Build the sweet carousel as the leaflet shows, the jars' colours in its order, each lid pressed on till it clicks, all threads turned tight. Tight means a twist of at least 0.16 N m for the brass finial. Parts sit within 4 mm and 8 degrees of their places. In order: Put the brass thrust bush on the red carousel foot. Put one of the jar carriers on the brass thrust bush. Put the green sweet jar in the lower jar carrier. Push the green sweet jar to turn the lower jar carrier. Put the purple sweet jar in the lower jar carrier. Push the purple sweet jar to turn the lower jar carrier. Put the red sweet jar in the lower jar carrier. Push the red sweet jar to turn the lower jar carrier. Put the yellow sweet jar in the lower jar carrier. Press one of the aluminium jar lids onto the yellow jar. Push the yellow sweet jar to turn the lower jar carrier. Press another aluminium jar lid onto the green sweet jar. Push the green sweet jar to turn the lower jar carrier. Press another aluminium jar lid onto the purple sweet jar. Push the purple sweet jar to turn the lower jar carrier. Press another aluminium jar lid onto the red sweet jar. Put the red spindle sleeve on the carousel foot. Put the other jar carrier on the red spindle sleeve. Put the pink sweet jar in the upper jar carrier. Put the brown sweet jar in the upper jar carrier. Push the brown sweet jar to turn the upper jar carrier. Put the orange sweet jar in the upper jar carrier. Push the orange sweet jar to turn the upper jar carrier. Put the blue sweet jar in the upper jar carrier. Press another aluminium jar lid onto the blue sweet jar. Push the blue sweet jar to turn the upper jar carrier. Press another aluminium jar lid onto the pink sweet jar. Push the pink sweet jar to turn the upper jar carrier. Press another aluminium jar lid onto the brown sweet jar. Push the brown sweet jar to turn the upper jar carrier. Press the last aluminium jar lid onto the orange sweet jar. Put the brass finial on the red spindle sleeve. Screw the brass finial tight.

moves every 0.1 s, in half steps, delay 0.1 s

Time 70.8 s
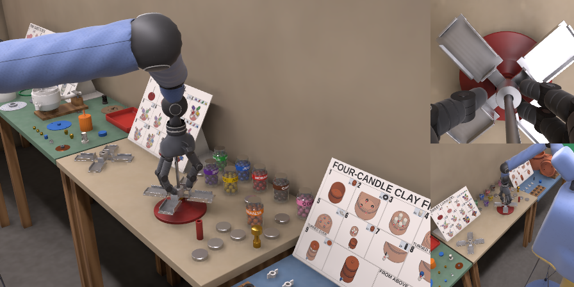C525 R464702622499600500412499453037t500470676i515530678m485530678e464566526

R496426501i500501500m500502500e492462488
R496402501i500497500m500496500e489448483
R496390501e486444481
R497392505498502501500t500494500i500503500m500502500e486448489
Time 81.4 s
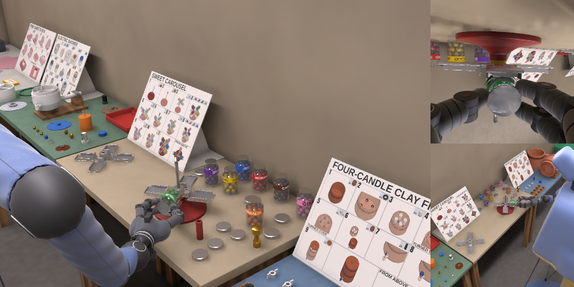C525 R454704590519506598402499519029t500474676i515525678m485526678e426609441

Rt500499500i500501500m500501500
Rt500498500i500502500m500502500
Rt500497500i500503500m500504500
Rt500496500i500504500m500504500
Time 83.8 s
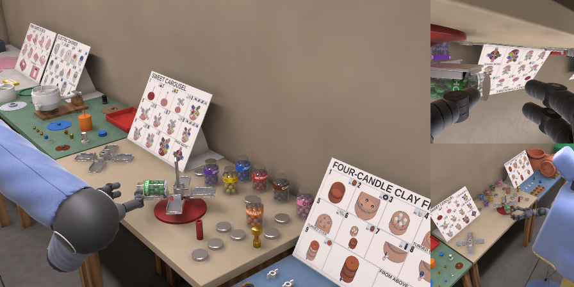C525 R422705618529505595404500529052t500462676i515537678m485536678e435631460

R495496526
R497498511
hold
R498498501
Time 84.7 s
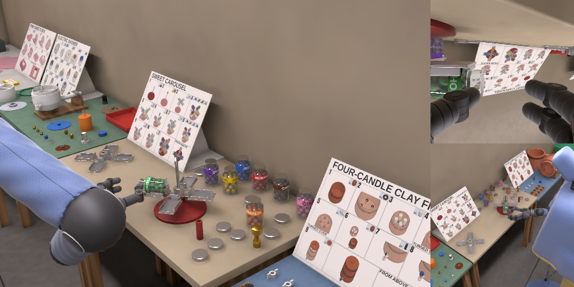C525 R422703622530506595404500530052t500462676i515537678m485536678e436633464

R531420499487500504500
R541416511477498507500
R542422521470498511500e481414443
R540432523467498510500
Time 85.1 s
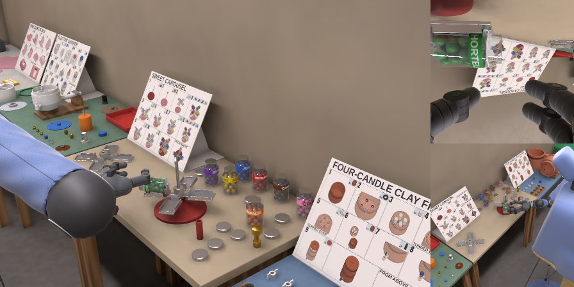C525 R429688623529518594404500529052t500462676i515537678m485537678e435619455

R537444520469498509500
R540450522469500509500
R541454525469500509500
R542456529469500509500
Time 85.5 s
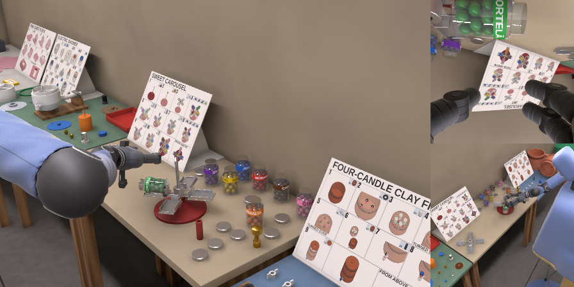C525 R438677627527540588404500530052t500462676i515537678m485537678e435605450

R545462532469498509500
R550464535467498510500
R554470540464500511500e561440586
R559476545462500511500e565432608
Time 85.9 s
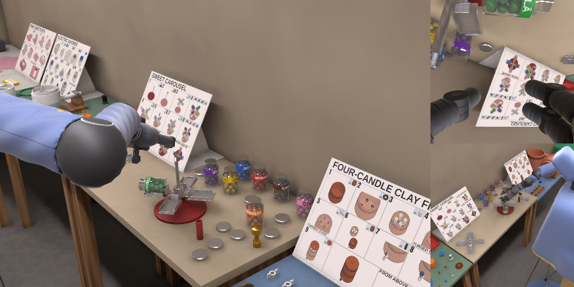C525 R450670635523562576404500529052t500462676i515537678m485537678e445593464

R563486550460500512500
R563496550460500512500
R561506551460502512500
R559518549460502512500
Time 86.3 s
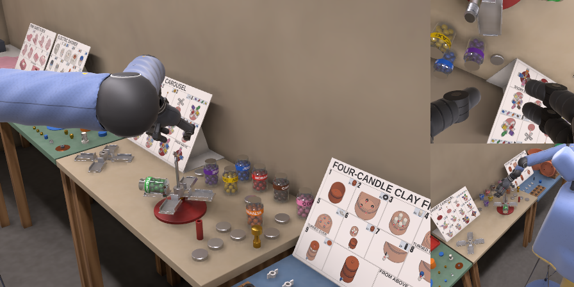C525 R462669643517579559404500529052t500462676i515537678m485537678e455583482

R557526550459500510500e541460651
R554534549459500510500e532462657
R550540548460500512500e524472658
R547548546460500512500e516488664
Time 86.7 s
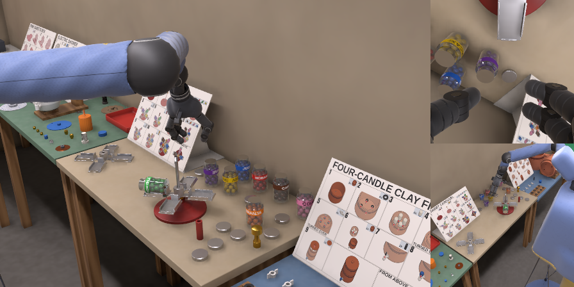C525 R476677653509594532404499529052t500462676i515537678m485537678e464574520

R547548545461500509500e507492669
R542552542463500509500e498502668
R531548535467500508500e490502649
R520538525475500506500e485490624
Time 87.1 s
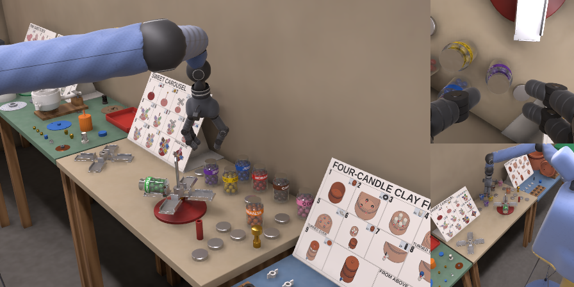C525 R485686660502600509404499529052t500462676i515537678m485537678e464572545

R511522516486500502500e486484586
hold
hold
R496500499
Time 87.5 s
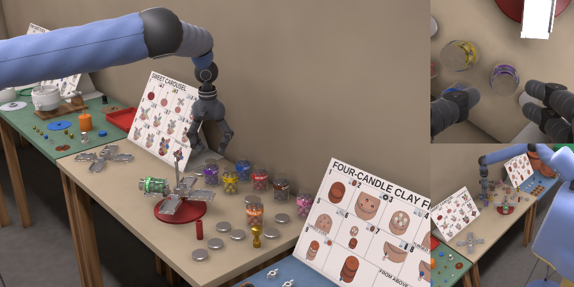C525 R487690662500600501404500530052t500462676i515537678m485537678e462569562

hold
R497506503498500501500
R497518503
R494530502
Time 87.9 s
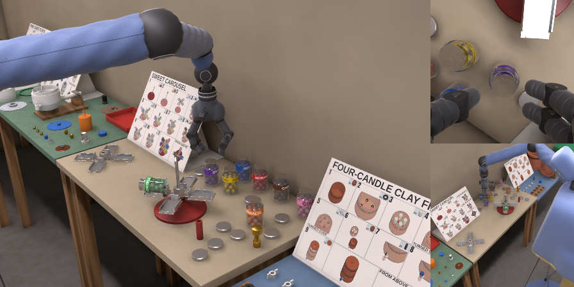C525 R487692663500600500404500530052t500462676i515537678m485537678e462569562

R494540500500498500500
R496540499
R496534501
R496524501
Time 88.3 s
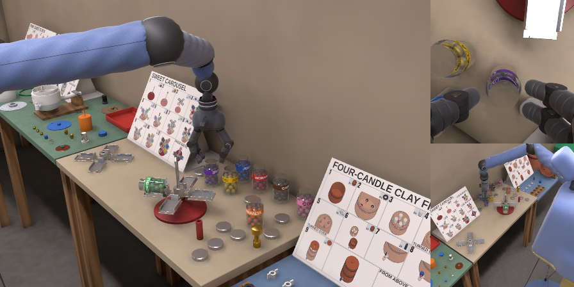C525 R487700663500600500404500529052t500462676i515537678m485537678e462574564

R498514501
R498506499
hold
hold
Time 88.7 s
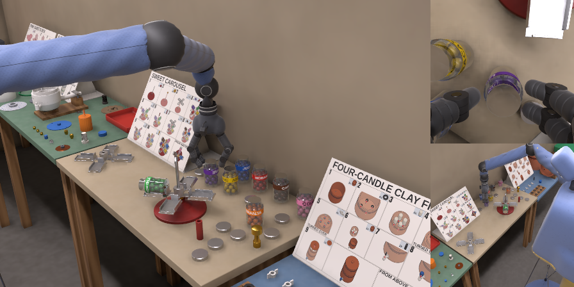C525 R487704663500600500404500529052t500462676i515537678m485537678e462577564

hold
Rt500505500i500495500m500495500
hold
Ri500495500m500495500
Rt500504500i500495500m500495500
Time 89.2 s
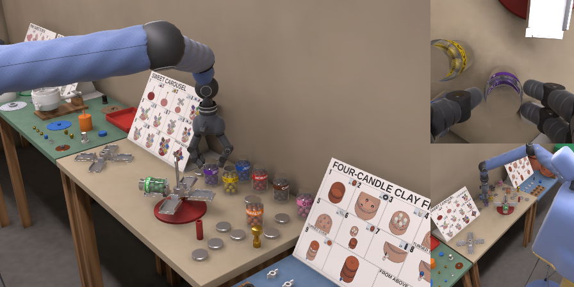C525 R487704663500600500404500529046t500466676i515533678m485533678e462577564

Rt500504500i500495500m500495500
Rt500504500i500495500m500495500
R498498501t500504500i500495500m500495500
Rt500499500i500495500m500499500
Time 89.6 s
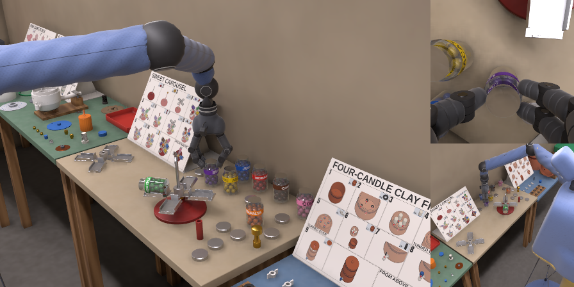C525 R487704663500600500404500529036t500470676i515528678m485528678e462577564

Rt500499500i500495500
Ri500494500m500501500
Rt500505499i500496499m500496499
Rt500517495i500489496m500488496
Rt500527490i500481492m500480493
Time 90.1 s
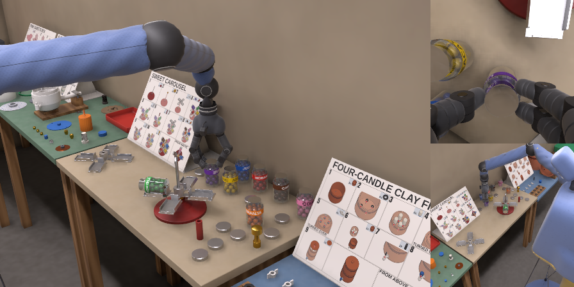C525 R487704663500600500404500529034t500470677i515525679m485526678e462577564

Rt500526490i500479492m500481493
Rt500527489i500476491m500478492
hold
hold
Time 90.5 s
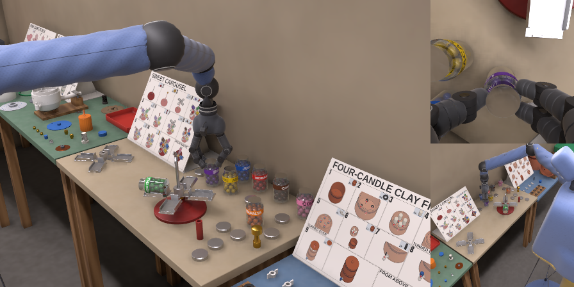C525 R487704663499600500404499529031t500472676i515526679m485526678e462577564

Ri500475490
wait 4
R496488499501500498500
R494472493503500497500
R487444479513500494500e508474437
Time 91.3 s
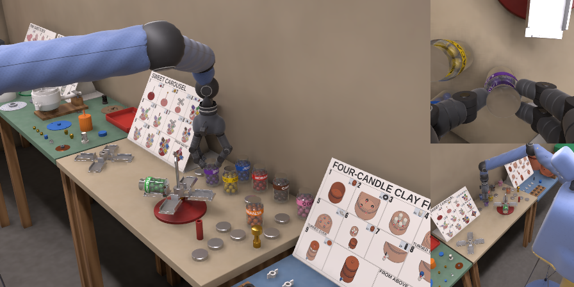C525 R487703662500600500404499529031t500473675i515526679m485526678e462577563

R481420464522498491500e511460388
R477410451529498491500e506454360
R473412443531498493500e499466344
R470416442531498493500t500524490m500477491
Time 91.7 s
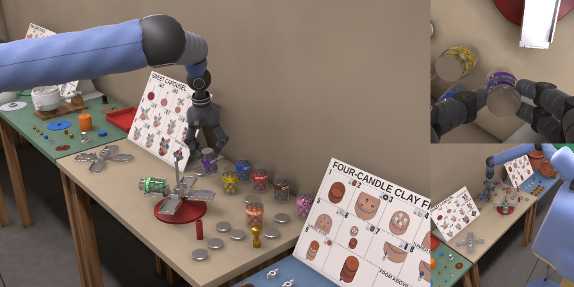C525 R484689656505599514404501528031t500473675i515526679m485526678e464568542

R469420438531498493500
R469424436531498493500
R468428434531498493500
R467434433531498493500e456522338
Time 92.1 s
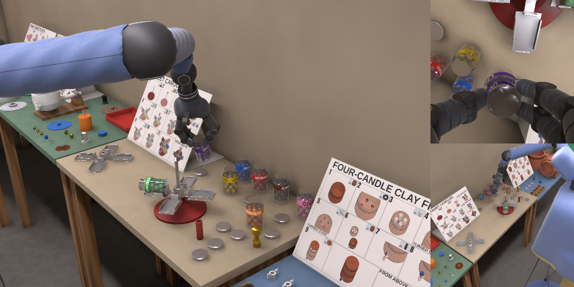C525 R479673643511593536404501527031t500473675i515526679m485526678e461566508

R467440431531496493500e446530339
R464446429532496495500e436538342
R464456427530498495500e428544348
R463466425527498494500e419546355
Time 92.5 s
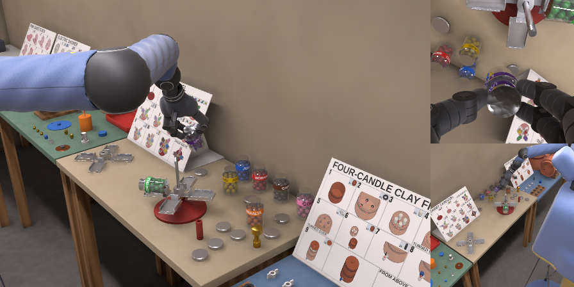C525 R471658627516580558403501526031t500473675i515526679m485526678e447573467

R463480425527498494500e410554360
R463492423527498494500e401554365
R463504423529496493500
R462522422531496493500t500524492i500474489m500476491
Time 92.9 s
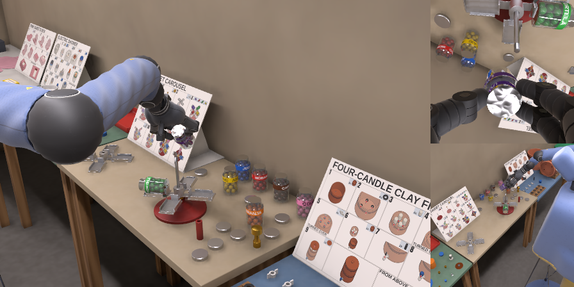C525 R464655611519567572403500525031t500473675i515526679m485526678e427584440

R461544418534496494500
R460564422536498494500
R465582431535498492500
R473594445537498491500
